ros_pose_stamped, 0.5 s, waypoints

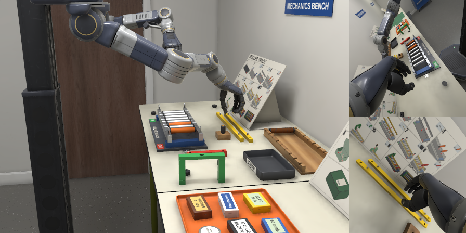R 621 42 81, -1 1 -100, 97 22 -1, 24, tips 15 27 124, 21 66 126, 4 66 126, -13 67 122, -28 68 110. L 401 301 248, 0 0 -100, -9 100 0, 26, tips 15 -26 125, 21 -67 126, 4 -67 125, -13 -68 122, -27 -69 109. Base. Camera 169 -1487 511, 14 95 -28, 99 -15 -2
right_pose: {position: {x: 0.6210, y: 0.0423, z: 0.0815}, orientation: {x: -0.623, y: -0.782, z: 0.000, w: 0.005}}
right_gripper: {position: 0.0241}
right_thumb: {thumb_x: 0.0152, thumb_y: 0.0270, thumb_z: 0.1244}
right_index: {index_x: 0.0213, index_y: 0.0659, index_z: 0.1257}
right_middle: {middle_x: 0.0036, middle_y: 0.0664, middle_z: 0.1256}
right_ring: {ring_x: -0.0128, ring_y: 0.0672, ring_z: 0.1219}
right_little: {little_x: -0.0276, little_y: 0.0683, little_z: 0.1096}
left_pose: {position: {x: 0.4008, y: 0.3011, z: 0.2483}, orientation: {x: -0.047, y: 0.999, z: -0.002, w: 0.000}}
left_gripper: {position: 0.0257}
left_thumb: {thumb_x: 0.0149, thumb_y: -0.0263, thumb_z: 0.1246}
left_index: {index_x: 0.0211, index_y: -0.0671, index_z: 0.1258}
left_middle: {middle_x: 0.0044, middle_y: -0.0668, middle_z: 0.1253}
left_ring: {ring_x: -0.0128, ring_y: -0.0675, ring_z: 0.1219}
left_little: {little_x: -0.0270, little_y: -0.0693, little_z: 0.1090}
base: {forward: 0.0000, left: 0.0000, turn_left: 0.000}

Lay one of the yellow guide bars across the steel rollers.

right_pose: {position: {x: 0.6566, y: 0.0437, z: 0.0394}, orientation: {x: -0.666, y: -0.746, z: 0.002, w: -0.001}}
right_gripper: {position: 0.0242}
right_thumb: {thumb_x: 0.0153, thumb_y: 0.0270, thumb_z: 0.1244}
right_index: {index_x: 0.0213, index_y: 0.0657, index_z: 0.1255}
right_middle: {middle_x: 0.0039, middle_y: 0.0661, middle_z: 0.1259}
right_little: {little_x: -0.0275, little_y: 0.0687, little_z: 0.1096}
left_pose: {position: {x: 0.4009, y: 0.3011, z: 0.2485}, orientation: {x: -0.046, y: 0.999, z: -0.001, w: 0.000}}
left_thumb: {thumb_x: 0.0149, thumb_y: -0.0259, thumb_z: 0.1245}
left_index: {index_x: 0.0212, index_y: -0.0671, index_z: 0.1258}
left_middle: {middle_x: 0.0044, middle_y: -0.0668, middle_z: 0.1252}
left_ring: {ring_x: -0.0127, ring_y: -0.0676, ring_z: 0.1218}
left_little: {little_x: -0.0271, little_y: -0.0694, little_z: 0.1090}
base: {forward: -0.0001, left: 0.0000, turn_left: 0.000}
